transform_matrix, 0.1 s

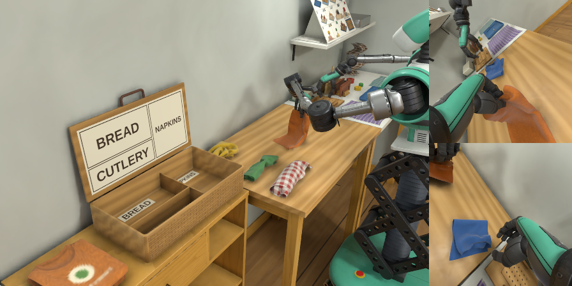R 530 -318 919, 2 1 -100, 90 43 2, 30, tips 15 24 124, 21 69 126, 4 69 125, -12 70 122, -27 72 109. L 512 -9 919, 0 2 -100, 7 100 2, 0, tips 14 -41 125, 20 -54 127, 4 -51 126, -13 -47 122, -28 -49 109. Base. Camera -218 1688 1712, 53 -71 -46, -80 -59 0
right matrix: -0.431 0.902 0.020 0.530 0.903 0.430 0.014 -0.318 0.004 0.024 -1.000 0.919; gripper: 0.030; thumb: 0.015 0.024 0.124; index: 0.021 0.069 0.126; middle: 0.004 0.069 0.125; ring: -0.012 0.070 0.122; little: -0.027 0.072 0.109
left matrix: -0.998 0.070 0.003 0.512 0.070 0.997 0.016 -0.009 -0.002 0.016 -1.000 0.919; gripper: 0.000; thumb: 0.014 -0.041 0.125; index: 0.020 -0.054 0.127; middle: 0.004 -0.051 0.126; ring: -0.013 -0.047 0.122; little: -0.028 -0.049 0.109
base: 0.000 0.000 0.000

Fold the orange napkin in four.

right thumb: 0.015 0.023 0.124; index: 0.021 0.070 0.126; ring: -0.012 0.069 0.121
left matrix: -0.999 0.041 -0.001 0.519 0.041 0.999 0.003 0.014 0.001 0.003 -1.000 0.946; gripper: 0.001; thumb: 0.019 -0.073 0.111; index: 0.019 -0.035 0.119; middle: 0.005 -0.042 0.121
